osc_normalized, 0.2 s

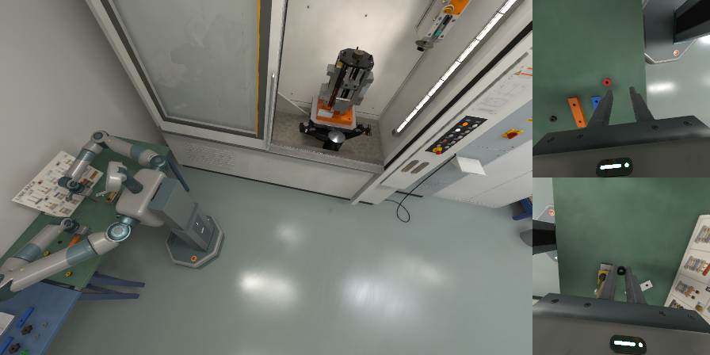R 548 21 94, 0 0 -100, 100 0 0, 19. L 424 252 77, 0 -1 -100, -100 0 0, 39. Base. Camera -731 395 1460, 5 -52 -85, -98 -18 5

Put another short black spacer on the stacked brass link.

[0.049, -0.181, 0.149, 0.000, 0.000, 0.000, 0.83, 0.000, 0.000, 0.000, 0.000, 0.000, 0.000, 0.38, 0.000, 0.000, 0.000]
